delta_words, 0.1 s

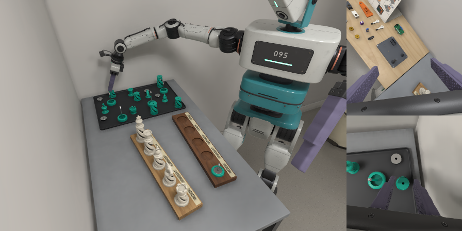R -387 634 1093, -37 93 -5, -14 0 99, 45. L 257 286 199, -42 82 -38, -91 -40 14, 128. Camera 1506, -1 62 79, 100 1 0

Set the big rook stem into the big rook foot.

R left 1 down 24 near 2 tipaway 0 L right 0
